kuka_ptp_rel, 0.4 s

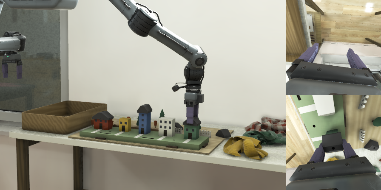R joints -28 47 21 63 -60 -26 127, 169 -657 116, 0 0 -100, 100 0 0, 56. L joints -14 15 7 110 66 -108 -75, 300 420 239, 0 0 -100, 11 99 0, 94. Torso joints 703. Base. Camera -1746 -1240 517, 91 39 -15, 40 -92 1

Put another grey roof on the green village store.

R: GRIP(70.8)
